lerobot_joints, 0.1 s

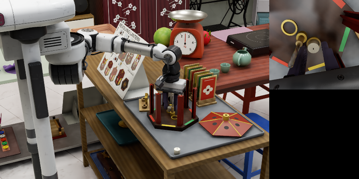R joints -68 86 95 117 -84 -88 -92, 666 71 47, -1 0 -100, -69 73 0, 30. Torso joints 584. Base. Camera -50 -1342 894, 33 84 -44, 93 -38 -2
{"j1.pos": -68.3, "j2.pos": 85.6, "j3.pos": 95.2, "j4.pos": 117.1, "j5.pos": -84.1, "j6.pos": -87.5, "j7.pos": -92.3, "grip.pos": 27, "t1.pos": 583.9, "forward.pos": 0.0, "left.pos": 0.0, "turn_left.pos": 0.0}

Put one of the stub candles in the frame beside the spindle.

{"j1.pos": -68.4, "j2.pos": 85.6, "j3.pos": 95.2, "j4.pos": 117.1, "j5.pos": -84.0, "j6.pos": -87.5, "j7.pos": -92.3, "grip.pos": 32, "t1.pos": 583.9, "forward.pos": 0.1, "left.pos": 0.0, "turn_left.pos": 0.0}
